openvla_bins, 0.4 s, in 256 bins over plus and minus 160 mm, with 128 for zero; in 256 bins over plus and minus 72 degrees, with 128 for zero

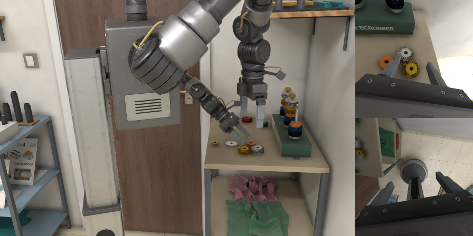R 234 -3 1040, 4 94 35, 20 34 -92, 110. L 295 88 1437, 70 71 -7, -43 33 -84, 69. Base. Camera 670, -4 -94 -35

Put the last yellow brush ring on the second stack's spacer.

128 128 128 128 128 128 255 130 158 139 128 128 128 160 128 128 128
